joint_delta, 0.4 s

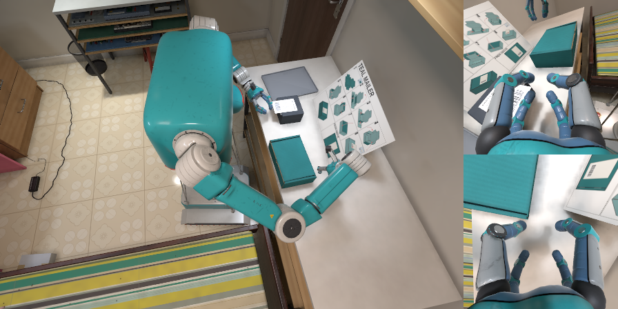R joints 51 33 -39 82 65 -93 63, 519 -180 128, 2 22 -98, 94 -34 -6, 62, tips 0 -38 123, 38 0 123, 0 38 123, -38 0 123. L joints -13 59 -41 128 20 -1 125, 294 175 100, 60 -75 -27, -65 -66 39, 31, tips 0 22 123, 22 0 123, 0 -22 123, -22 0 123. Torso joints 495. Base. Camera 135 -542 1014, -1 46 -89, 100 0 -1

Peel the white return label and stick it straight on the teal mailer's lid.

R507505485526476458579501t500500500i501500500m500500500r500500500 L365419585449524624504501t500500500i501500500m500500500r499500500 B500500500
